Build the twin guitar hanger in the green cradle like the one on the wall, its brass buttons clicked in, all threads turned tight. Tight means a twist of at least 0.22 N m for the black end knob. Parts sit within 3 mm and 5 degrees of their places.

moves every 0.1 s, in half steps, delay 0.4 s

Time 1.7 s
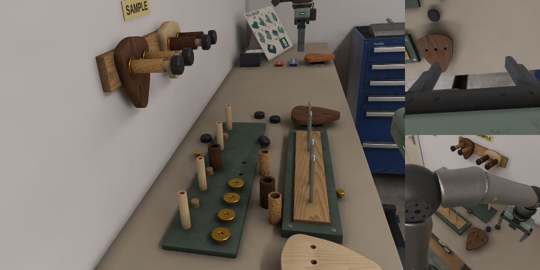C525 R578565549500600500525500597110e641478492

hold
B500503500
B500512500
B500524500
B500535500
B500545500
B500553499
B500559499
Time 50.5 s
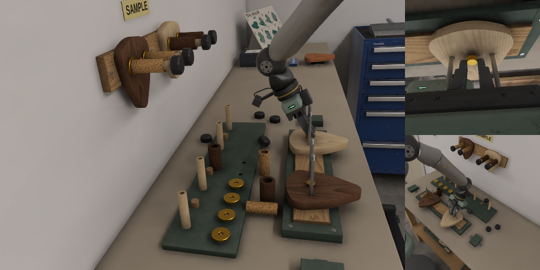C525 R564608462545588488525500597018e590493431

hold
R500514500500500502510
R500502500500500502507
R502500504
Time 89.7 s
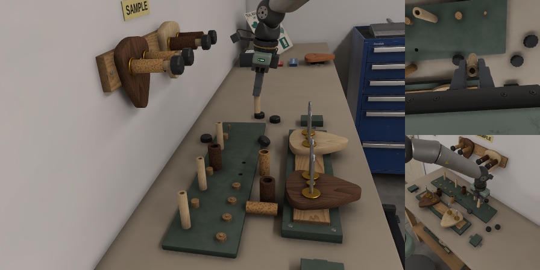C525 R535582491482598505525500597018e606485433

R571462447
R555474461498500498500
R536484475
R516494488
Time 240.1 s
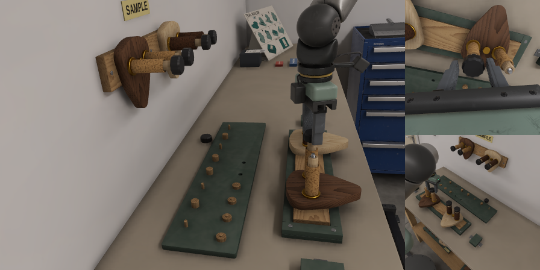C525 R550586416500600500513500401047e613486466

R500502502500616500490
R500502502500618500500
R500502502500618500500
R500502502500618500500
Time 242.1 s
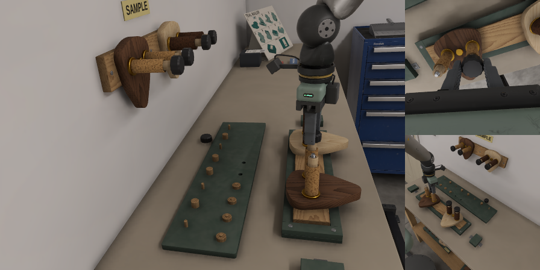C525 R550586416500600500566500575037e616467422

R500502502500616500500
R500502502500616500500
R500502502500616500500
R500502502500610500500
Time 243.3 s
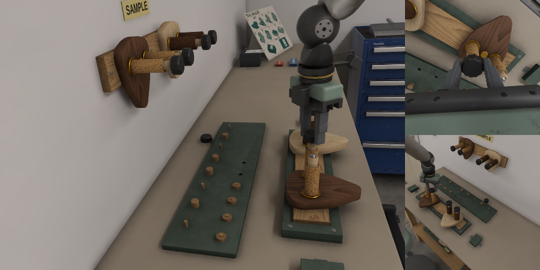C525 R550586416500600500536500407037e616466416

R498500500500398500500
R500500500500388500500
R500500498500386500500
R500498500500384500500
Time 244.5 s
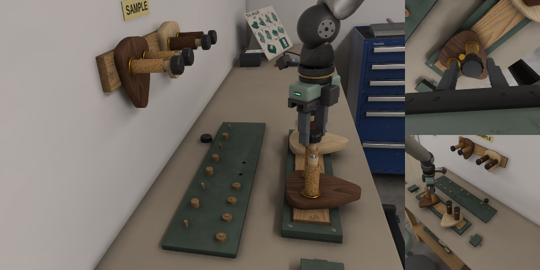C525 R550586416500600500563500578047e617467422

R500500500500384498500
R500502500500384500500e500506530
R500500500500386500500
R500500502500386500500
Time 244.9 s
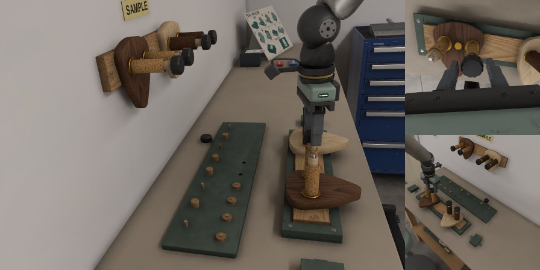C525 R550586416500600500480500598047e616467426

R500500500500386500500
R500500500500386500500e499514548
R500500500500386500500
R500500500500386500500
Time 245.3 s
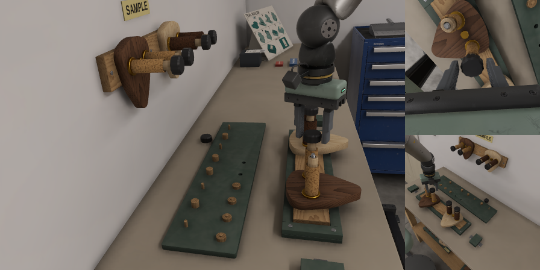C525 R550586416500600500412500547047e616469433

R500500500500386500500
R500502500500386500500
R500502500500386500500e491542576
R500500500500386500500
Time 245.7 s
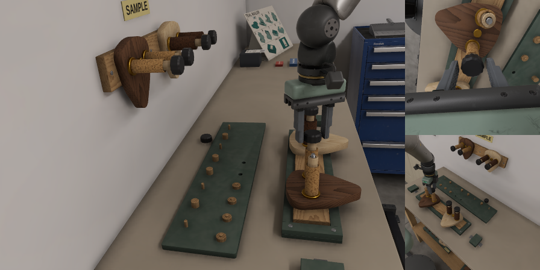C525 R550586416500600500404500472047e616471441

R500500502500390500500
R500500500500410500500
R500500498500438500483
R500500500500486500500
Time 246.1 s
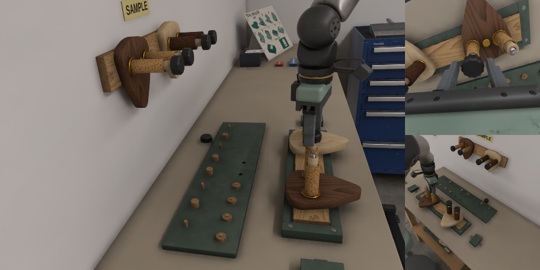C525 R550586416500600500471500404047e614481460

R500502500500534500500
R500502502500576498500
R500502502500604498500
R500502502500616500492
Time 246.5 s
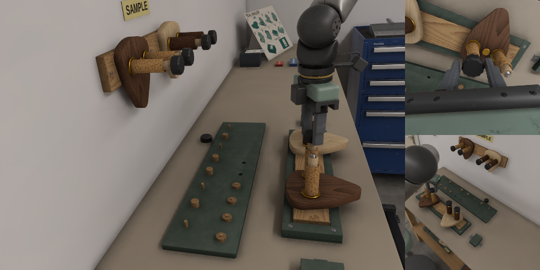C525 R550586416500600500515500401037e613487467

R500502502500618500500
R500502502500618500500
R500502502500618500500
R500502502500618500500
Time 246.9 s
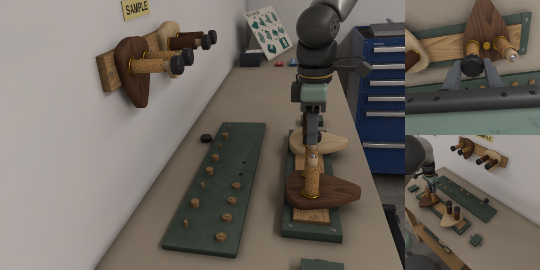C525 R550586416500600500449500414037e614478456

R500502502502618500500
R500502502502616500500
R500502502502616500500
R500502502500618500500
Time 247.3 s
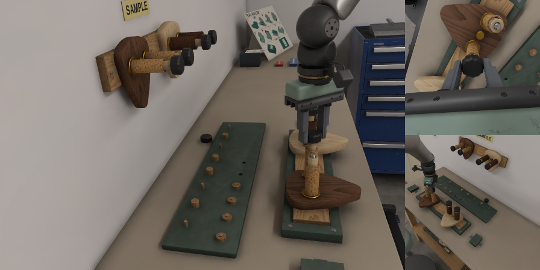C525 R550586416500600499401500486037e616471441

R500502502500618500500e500494472
R500502502500616500500
R500502502500616500500
R500502502500618500500
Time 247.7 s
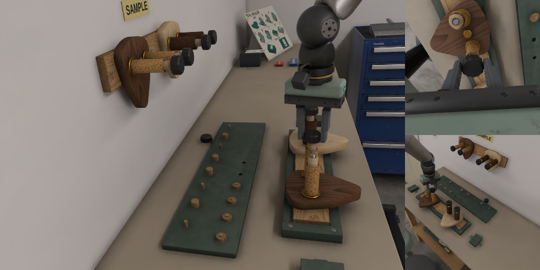C525 R550586416500600500426500567037e616468430

R500502502500618500500
R500502502500616500500
R500502502500616500500
R500502502500616500500
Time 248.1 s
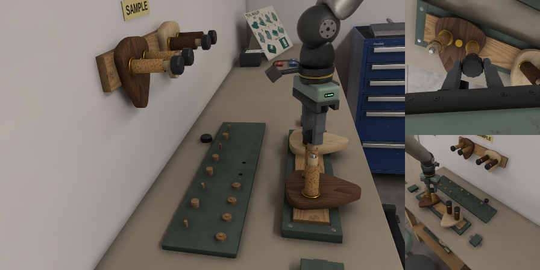C525 R550586416500600500505500600037e617467425

R500502502500616500500
R500502502500616500500e498500496
R500502502500618500500
R500502502500616500500
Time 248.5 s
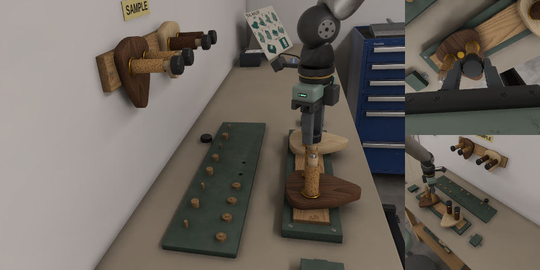C525 R550586416500600500580500560037e616466421

R500502502500616500500
R500502502500616500500
R500502502500612500500
R500502502500592500500
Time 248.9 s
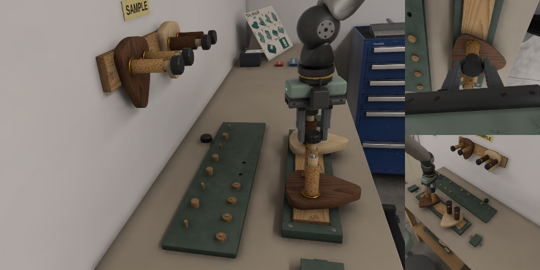C525 R550586416500600500597500477037e616466419

R500502502500568500500
R500502502500538500500
hold
hold
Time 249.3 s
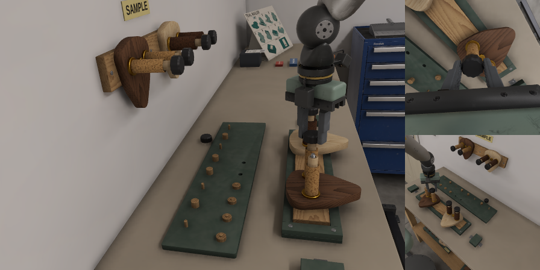C525 R550586416500600500551500414037e616466417

R500502502500480500510
R500502502500454500500
R500500500500422500500
R500498500500398500500
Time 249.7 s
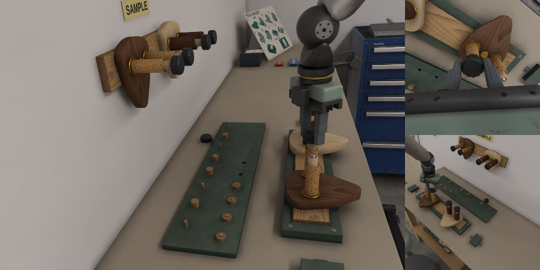C525 R550586416500600500536500407037e616466416

R500500500500388500500
R498500500500386500500e500500518
R500500500498384500500
R500500502498384500500
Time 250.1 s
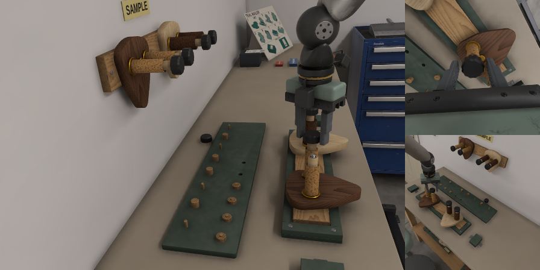C525 R550586416500600500580500439047e616466417

R500500498500386500500
R500500498500386500500
R500500500500386500500
R500500500500386500500
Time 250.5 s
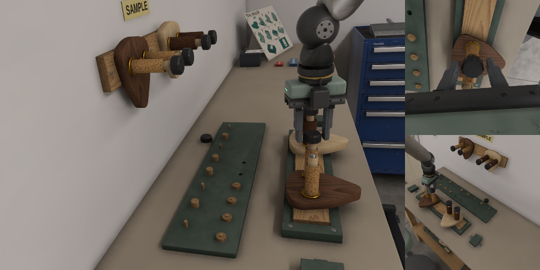C525 R550586416500600500597500523047e616466421

R500500500500386500500
R500500500500384500500e500504524
R500500500500384500500
R500500502500386500500
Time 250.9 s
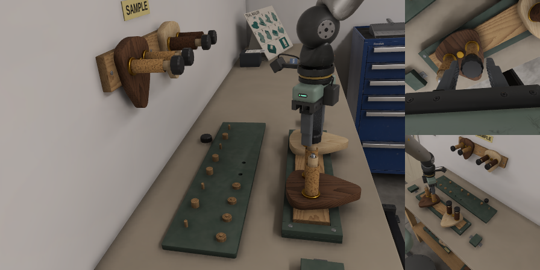C525 R550586416500600500554500584047e616467422

R500500500500386500500
R500500500500386500500
R500500500500386500500e499510538
R500500500500384500500
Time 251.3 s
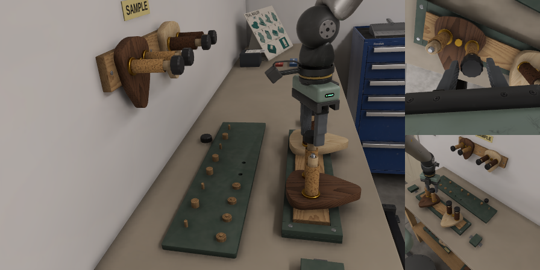C525 R550586416500600500469500595047e616467427

R500500500500386500500
R500502500500386500500
R500502500500386500500e497522560
R500500500500386500500
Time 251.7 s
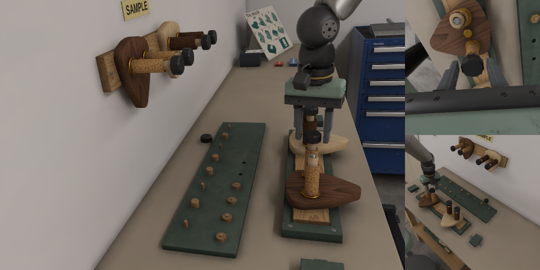C525 R550586416500600500407500537047e616469433

R500500500500386500500
R500500500500386500500
R500500500500386500500
R500500500500390500500
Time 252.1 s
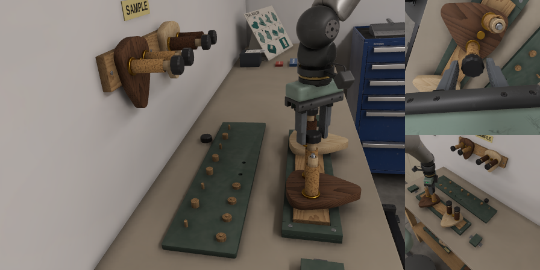C525 R550586416500600500412500452047e615473444

R500502500500410500500
R500502500500438500484
R500500500500486500500
R500500502500534500500
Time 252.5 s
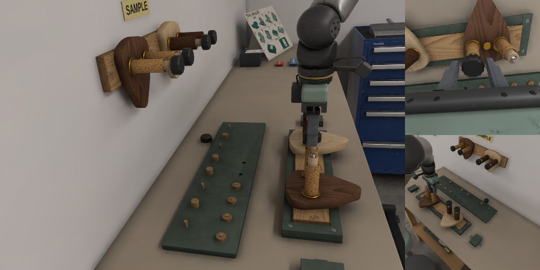C525 R550586416500600500491500400047e613483462

R500500502500576500500
R500500502500604500500
R500500502500616500490
R500500502500618500500
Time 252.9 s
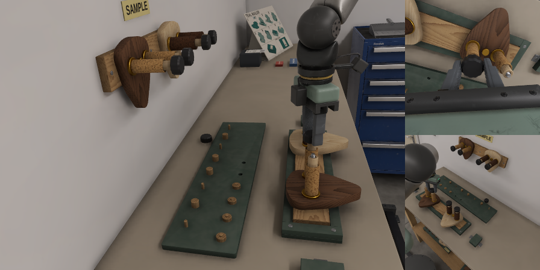C525 R550586416500600500506500400037e613485465

R500500502500618500500
R500500502500618500500
R500500502500618500500
R500500502500618500500
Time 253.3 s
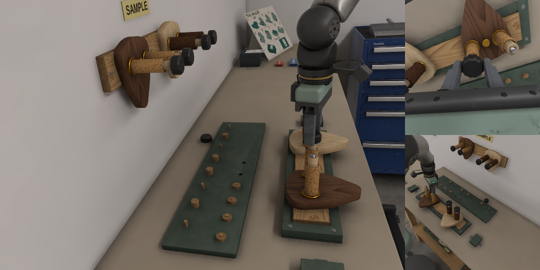C525 R550587416500600500440500420037e614478455

R500500502500618500500e503484454
R500500502502616500500
R500500502502616500500
R500500502500616500500
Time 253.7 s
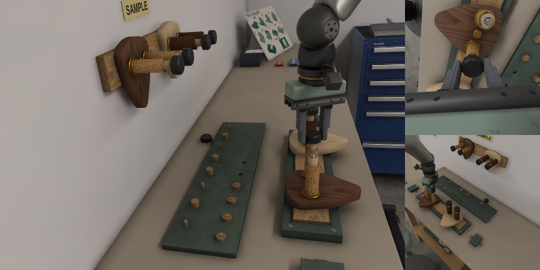C525 R550587416500600499400500508037e616470437

R500500502500616500500
R500500502500614500500
R500500502500614498500
R500500502500616500500
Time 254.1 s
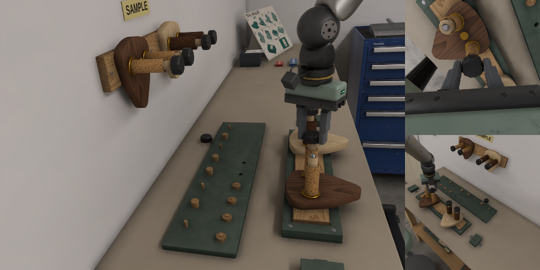C525 R550587416500600500443500582037e616468429

R500500502500614500500e500498490
R500500502500614500500
R500500502500616500500
R500500502500616500500
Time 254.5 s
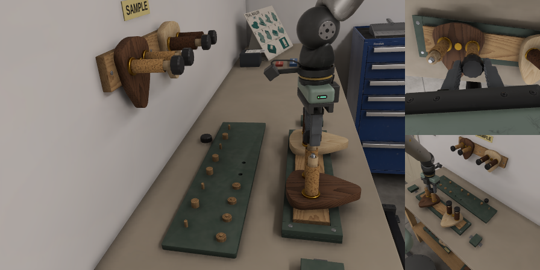C525 R550587416500600500516500599037e616467424

R500500502500614500500
R500500502500614500500
R500500502500616500500
R500500502500614500500
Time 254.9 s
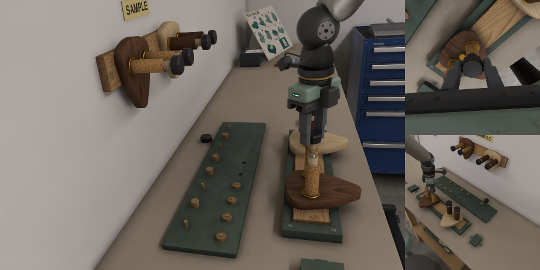C525 R550587416500600500592500540037e616466421

R500500502500614500500
R500500502500612500500
R500500502500592500500
R500500502500566500500
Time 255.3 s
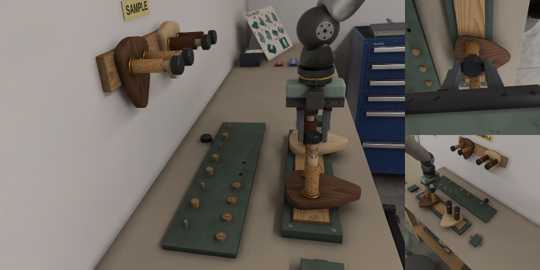C525 R550587416500600500594500465037e616466418

R500500502500536500500
hold
hold
R500500502500478500510
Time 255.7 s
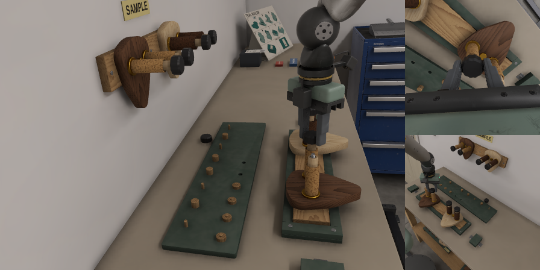C525 R550587416500600500540500408037e616466416

R500500502500452500500e502502512
R500500502500422500500
R500500500500400500500
R500500498500390500500
